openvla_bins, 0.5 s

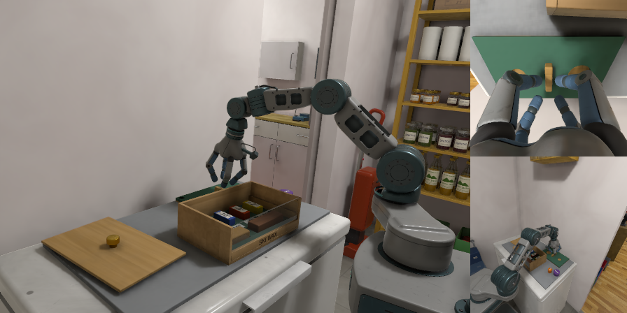R -39 78 1209, -22 90 37, -97 -18 -14, 40, tips 0 -29 158, 30 0 157, 0 30 157, -30 0 157. Base. Camera 465, 6 -97 -25

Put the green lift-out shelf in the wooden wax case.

127 151 133 128 128 128 55 128 133 128 124 128 128 128 124 128 133 128 128 128 128 128
